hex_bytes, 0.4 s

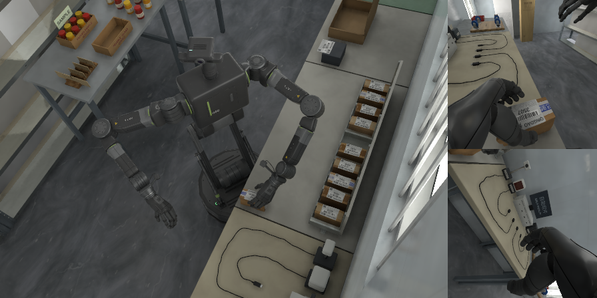R -474 1695 640, -4 82 -57, 91 -20 -35, 69, tips 15 5 124, 21 89 125, 4 89 125, -12 90 121, -27 91 109. L -80 1789 788, -52 82 23, 39 0 92, 69, tips 15 -5 125, 21 -89 125, 4 -89 125, -13 -90 122, -27 -90 109. Base. Camera 1888, -11 86 51, 99 12 0

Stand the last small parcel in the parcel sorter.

80080080080080080046F80080080080080080080080080080080080080080080077B7FA8ED8008008006D27F47A880080087B800800865800800867800800809804800800800
